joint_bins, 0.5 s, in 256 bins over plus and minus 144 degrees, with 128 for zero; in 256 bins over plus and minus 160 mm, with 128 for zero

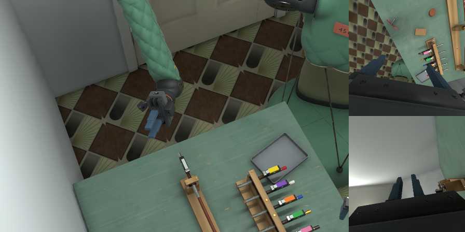R joints -20 120 -30 133 -59 -84 83, 599 -548 144, 96 0 28, 27 30 -92, 24. L joints 111 32 -93 93 108 -97 62, 789 77 316, 0 0 -100, 0 -100 0, 110. Torso joints 554. Camera 1332 -172 1693, -45 -18 -87, -27 96 -6

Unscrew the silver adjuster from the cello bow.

120 135 128 123 106 135 133 56 128 128 128 128 128 128 128 255 127
